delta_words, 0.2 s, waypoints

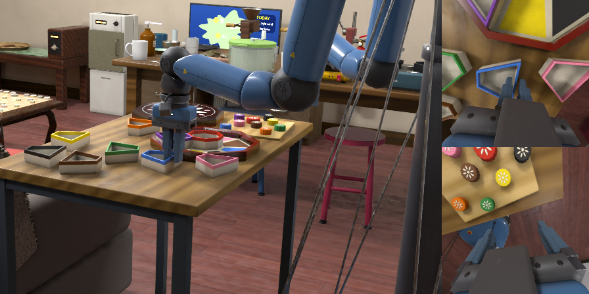R 278 393 1990, 0 100 0, 50 0 87, 94. L -91 445 1542, 0 100 0, 93 0 -36, 16. Base. Camera 480, 1 26 97, 100 -5 0

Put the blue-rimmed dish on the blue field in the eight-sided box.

R right 0 L up 1 tipaway 0 close 7
